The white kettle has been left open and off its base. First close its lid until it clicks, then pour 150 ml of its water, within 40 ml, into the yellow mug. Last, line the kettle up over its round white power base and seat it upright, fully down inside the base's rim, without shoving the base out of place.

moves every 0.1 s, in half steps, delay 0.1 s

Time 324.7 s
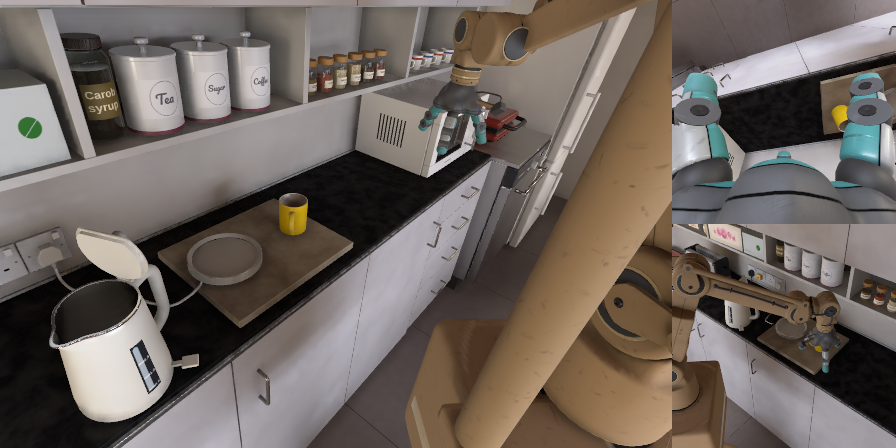C534 R575574457500600500400500490133t500420620i570540620m430540620e592483358

hold
R500504500
R500514500e500514500
R500526500e501530498
R500538500e501542498
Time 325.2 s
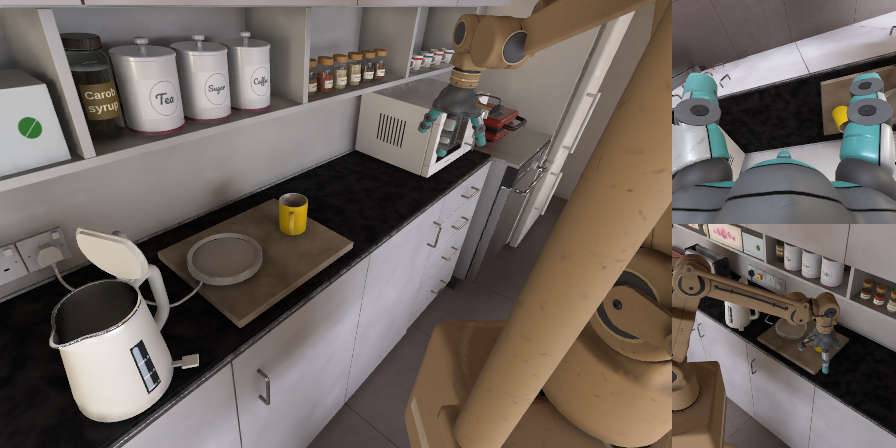C534 R575576457500600500400500490133t500420620i570540620m430540620e592483358

R501550498e499544502
R501554498e500544504
R500546500e499544502
R500542500e500544500
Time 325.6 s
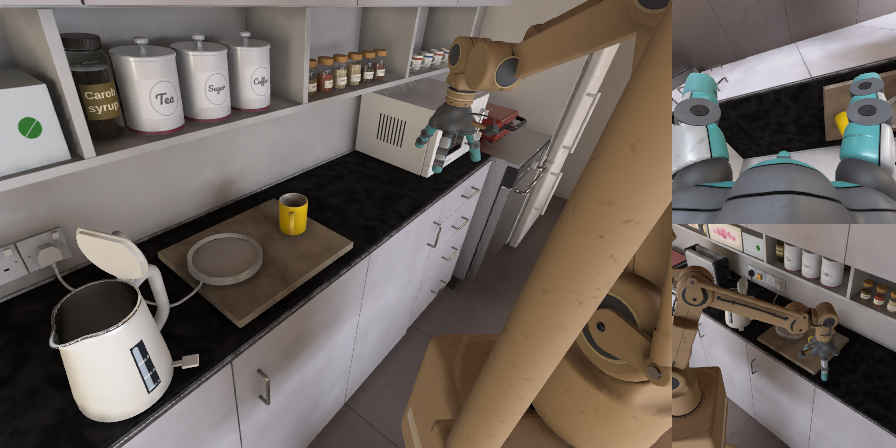C534 R575586457500600500400500490133t500420620i570540620m430540620e592492359

R500540500e500542500
R501542498e500542500
R500542500e501542498
R500540500e500542500
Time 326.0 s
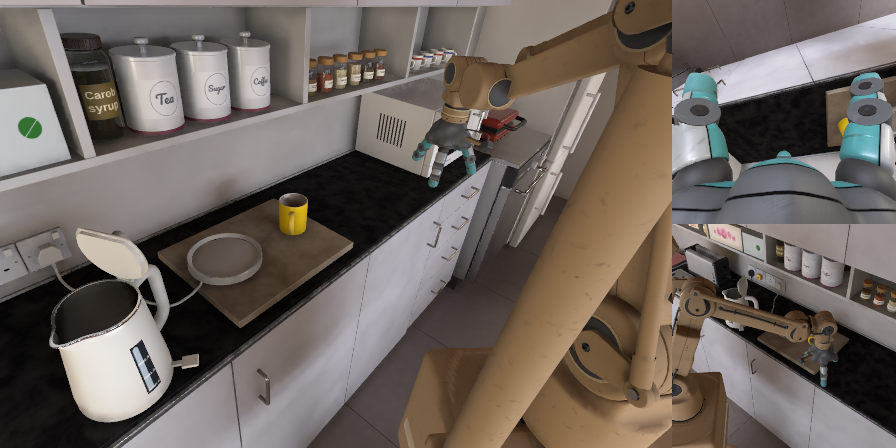C534 R575595457500600500400500490133t500420620i570540620m430540620e592501359

R500540500e500542500
R501540498e501542498
R501542498e501542498
R500538500e501542498
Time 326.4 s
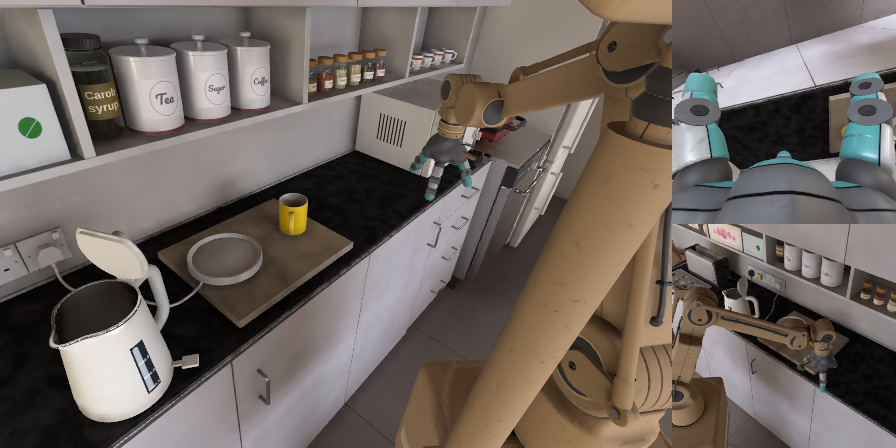C534 R575604457500600500400500490133t500420620i570540620m430540620e592510359

R500532500e500540496
R500518500e501530494
hold
hold
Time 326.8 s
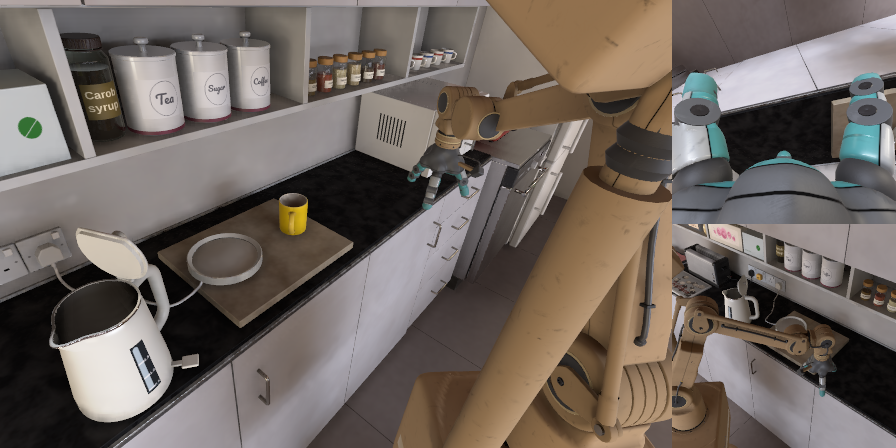C534 R575609458500600500400500490133t500420620i570540620m430540620e592518358

hold
hold
hold
R477500497498504504500t500503500i497498500m503498500
R452498498496508507500t500507500i494497500m506497500
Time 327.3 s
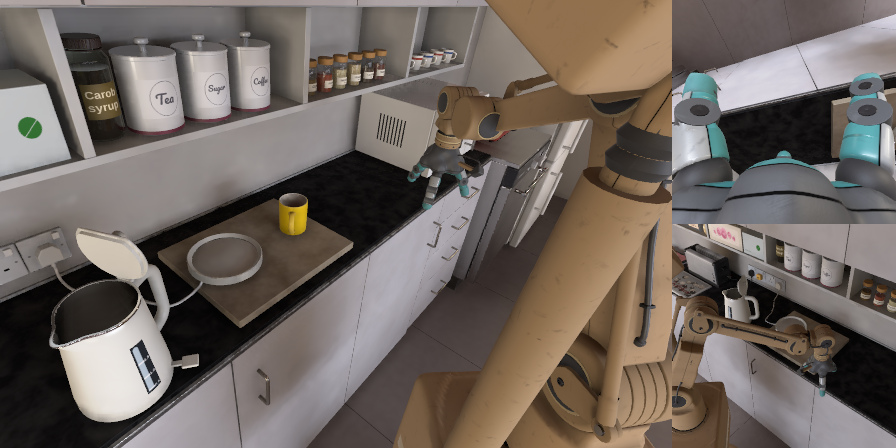C534 R575609458500600500400500490133t500420620i570540620m430540620e592518358

R420496498495514511500t500510500i492495500m508495500
R400494494492518516500t500511499i491495499m509495499
R389490489491520518500t500511499i491495499m509495499
R388490486489520517500t500511499i491495499m509495499
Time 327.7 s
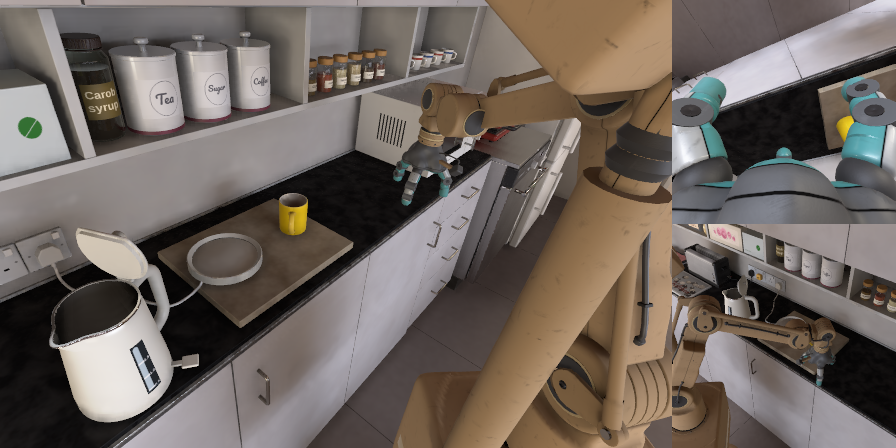C534 R560609457493600497400493500121t500429620i561535620m439535620e589520360

R391490481487520516500t500511500i491495500m509495500
R390488478486518515500t500511500i490494500m510494500
R391486472484518514500t500512500i489494500m511494500
R391486467482518513500t500512500i490494500m510494500
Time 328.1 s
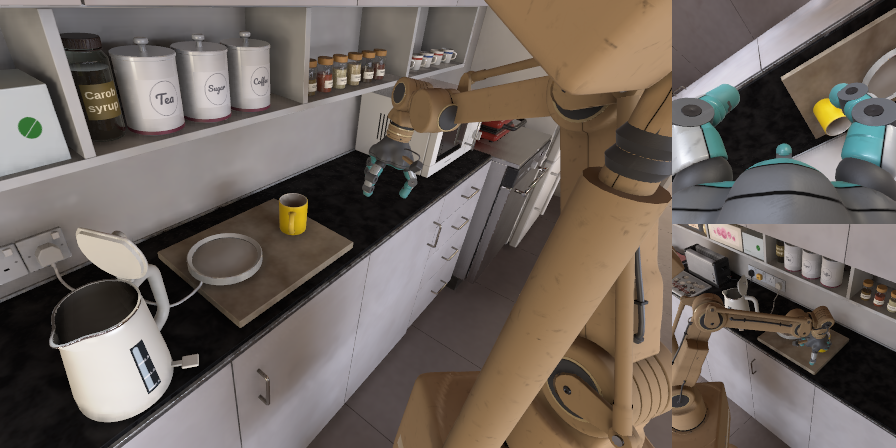C534 R536607453481598490403483515097t500442619i551530620m449530620e583522362

R393486464480518512500t500503500i497498500m503498500
R395484460481518511500t500510499i487493498m513493498
R397482455479516510500t500502500i498499500m502499500
R399482451478516509500t500503500i496498500m504498500
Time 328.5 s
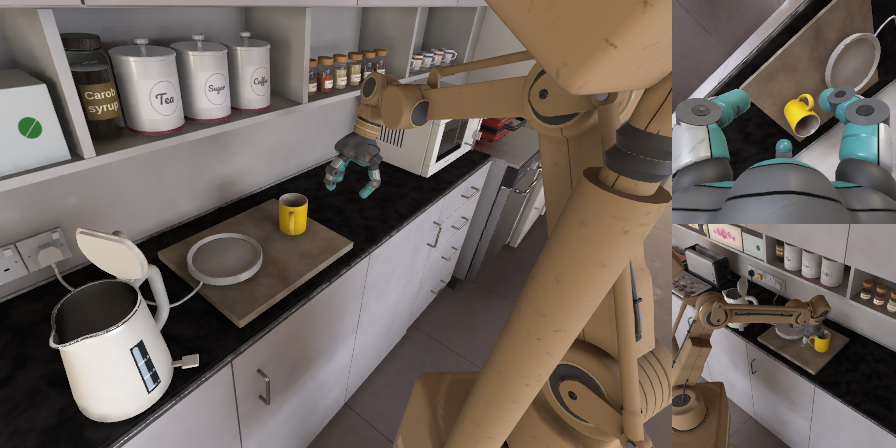C534 R514604446472594480407479530078t500451619i543525619m457525619e577524364

R400482449476516508500t500508499i490494498m510494498
R404482447477516506500t500500501i500500501m500500501
R406480441475514505500
R409478436473514504500i504502501m496502501
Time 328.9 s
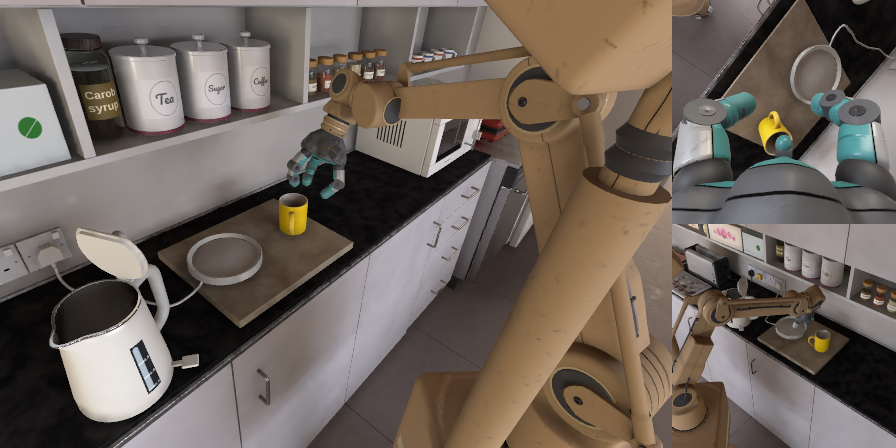C534 R493600435465589470412481544061t500458619i535520619m465520619e571526364

R410478434474514503500t500498500
R412476431473512500500
R415476428471512499500
R419476425472512497500
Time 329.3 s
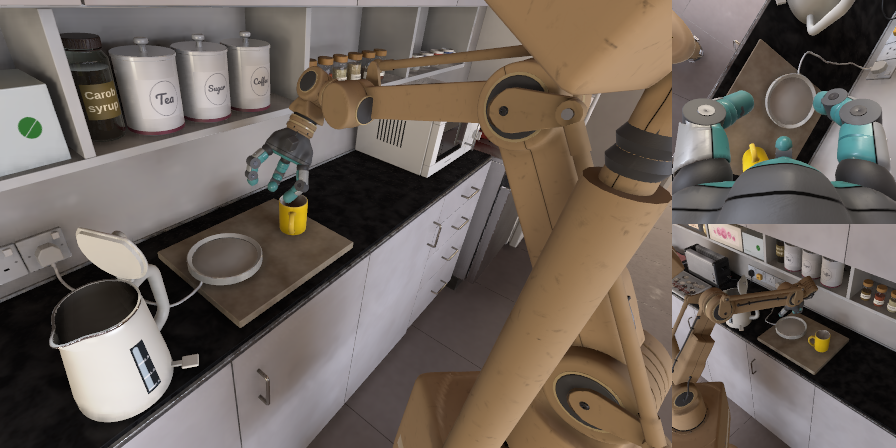C534 R474596421461582457417489555069t500455620i539522620m461522620e564529363

R421476422471510496500
R424474419471508494500
R428474416470508494500
R432472414471508492500
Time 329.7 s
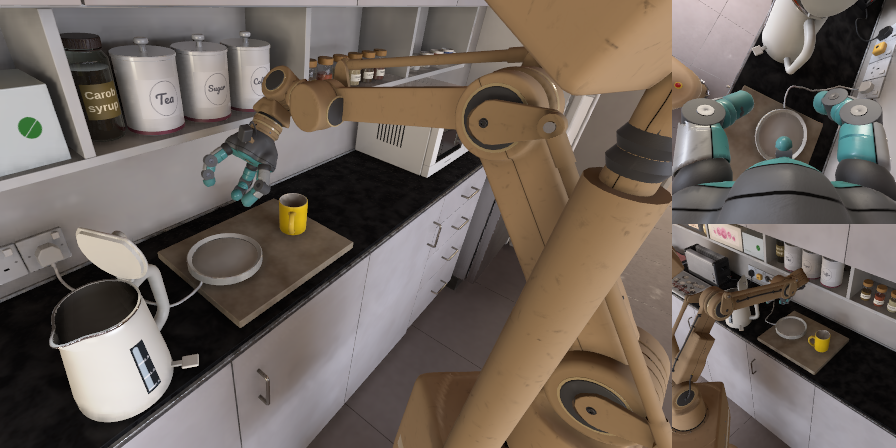C534 R458591405460573445422504562069t500454620i539522620m461522620e557532362

R435472411470508489500
R438470410470506489500
R441470408471506487500
R447472410471504486500
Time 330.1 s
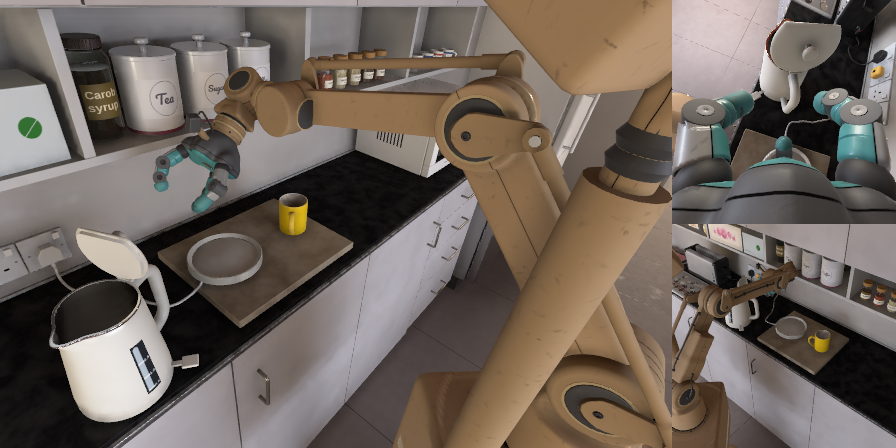C534 R444585387462563432426524563069t500454620i539522620m461522620e550534359

R458476423475502487500
R470482444482502491500
R486488470488502496500
R496494489496500500500
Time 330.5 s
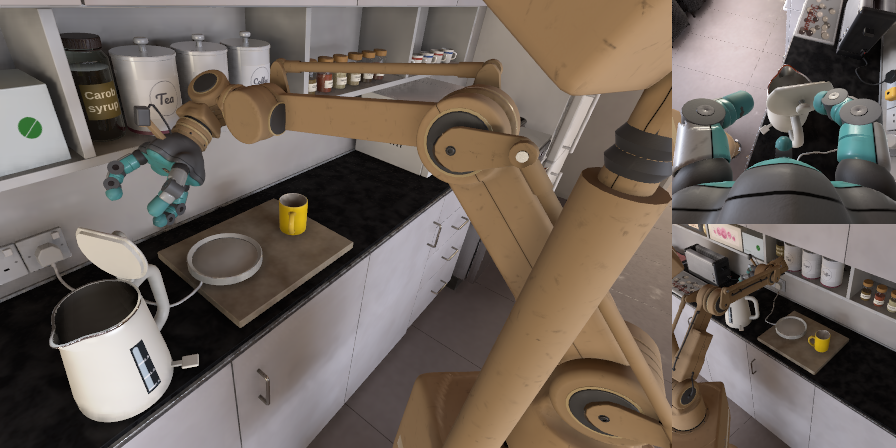C534 R435580371466554423431541560069t500454620i539522620m461523620e545537355

hold
hold
R496502489
R490504475
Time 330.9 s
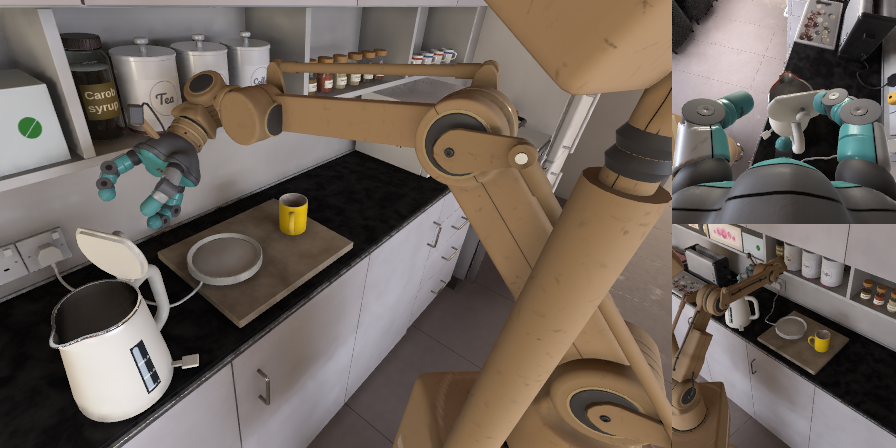C534 R434579370466553422431542559069t500454620i539522620m461523620e544537355

R482506460
R478506451
R479508444
R482510444
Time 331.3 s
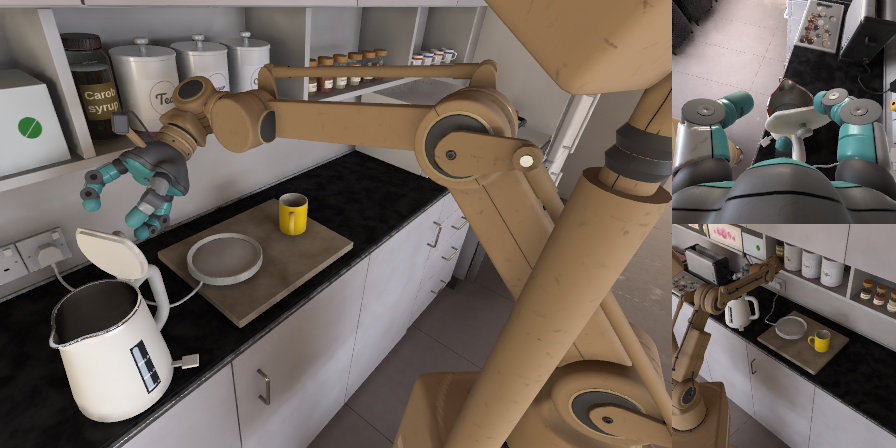C534 R431581362466553422431542559069t500454620i539522620m461523620e543536352

R485514445
R487520446
R488526449
R489532452
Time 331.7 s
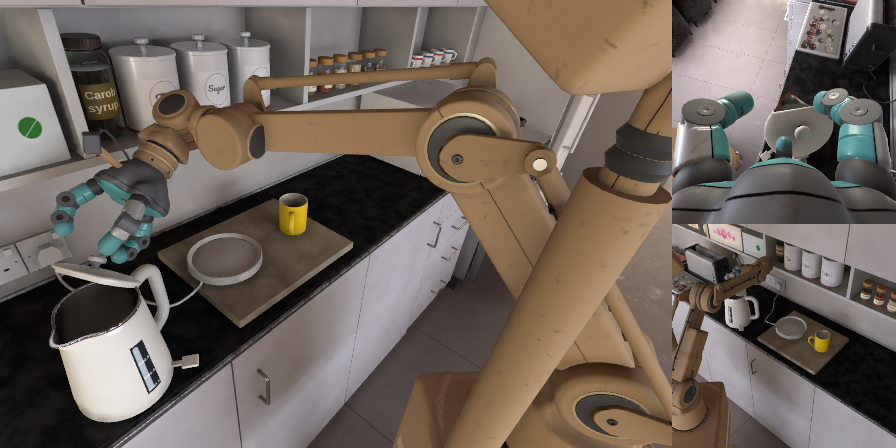C534 R427584351466553422431542559069t500454620i539522620m461523620e542535348

R490538457
R492542462
R494536472
R496530482
